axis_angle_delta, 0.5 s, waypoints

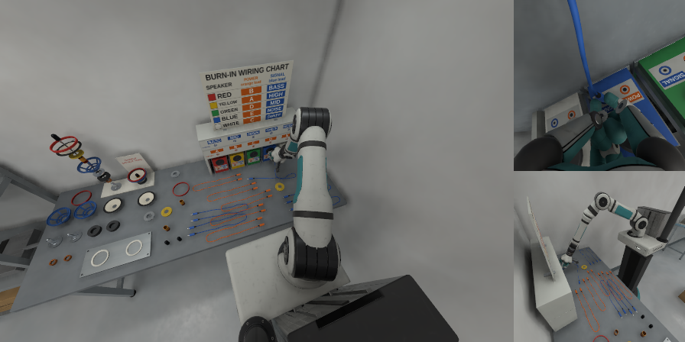R 708 -203 49, 59 8 -80, 79 13 59, 20, tips 0 32 66, -12 14 90, 13 5 142, -8 1 139, 17 5 83. Base. Camera 13 161 919, 57 -20 -80, -33 -94 0

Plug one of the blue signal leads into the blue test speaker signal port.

position: 0.0 0.0 0.0; rotation: -0.23 -0.97 -0.12 0.1; gripper: 2.8; thumb: 0.0 -0.2 3.1; index: 1.7 -1.6 -6.6; middle: 0.3 0.8 0.0; ring: -0.4 0.8 0.1; little: -2.1 0.0 -6.3
base: 0.0 0.0 0.0
